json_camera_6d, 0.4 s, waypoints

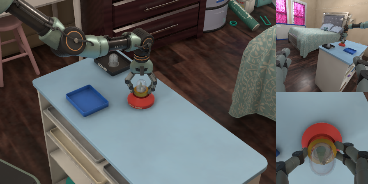R 13 -11 1863, 0 79 62, 100 -3 4, 51, tips 0 -35 145, 12 33 146, -12 32 146. L -752 -427 2118, 99 14 -5, -12 54 -83, 126, tips 0 75 145, 12 -74 147, -12 -74 147. Base. Camera 1201, 1 -79 -62
{"right": {"position": [0.013, -0.011, 1.863], "rotation": [-0.047, -0.617, 0.786, 0.999, -0.026, 0.040], "gripper": 0.051, "thumb": [0.000, -0.035, 0.145], "index": [0.012, 0.033, 0.146], "middle": [-0.012, 0.032, 0.146]}, "left": {"position": [-0.752, -0.427, 2.118], "rotation": [0.088, -0.830, -0.551, -0.119, 0.540, -0.833], "gripper": 0.126, "thumb": [0.000, 0.075, 0.145], "index": [0.012, -0.074, 0.147], "middle": [-0.012, -0.074, 0.147]}, "base": [0.000, 0.000, 0.000]}

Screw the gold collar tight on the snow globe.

{"right": {"position": [0.012, -0.011, 1.864], "rotation": [0.770, -0.389, 0.506, 0.638, 0.475, -0.606], "gripper": 0.036, "thumb": [0.000, -0.016, 0.141], "index": [0.012, 0.017, 0.143], "middle": [-0.012, 0.017, 0.143]}, "left": {"position": [-0.752, -0.427, 2.118], "rotation": [0.088, -0.830, -0.552, -0.119, 0.541, -0.833], "gripper": 0.126, "thumb": [0.000, 0.075, 0.145], "index": [0.012, -0.074, 0.147], "middle": [-0.012, -0.074, 0.147]}, "base": [0.000, 0.000, 0.000]}
